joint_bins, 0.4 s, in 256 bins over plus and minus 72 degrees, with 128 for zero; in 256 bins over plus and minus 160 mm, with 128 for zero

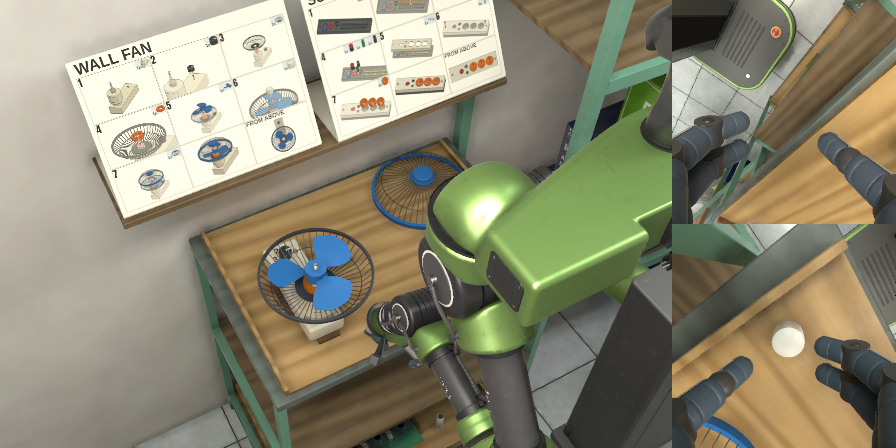R joints -7 -13 113 -25 -69 -140, 439 -218 929, 0 0 -100, -86 50 0, 46, tips 0 -32 146, 12 31 146, -12 31 147. L joints -3 -42 143 -12 -67 -140, 262 203 998, 1 -22 -98, 85 51 -11, 51, tips 0 35 146, 12 -34 147, -12 -34 146. Torso joints 758. Base. Camera -407 675 2354, 57 -29 -77, -47 -88 -1

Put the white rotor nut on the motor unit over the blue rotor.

127 128 121 127 134 132 93 128 128 128 128 128 128 128 128 128 128 128 128 128 128 128 104 128 128 128 128 128 128 128 128 128 128 128 128 128
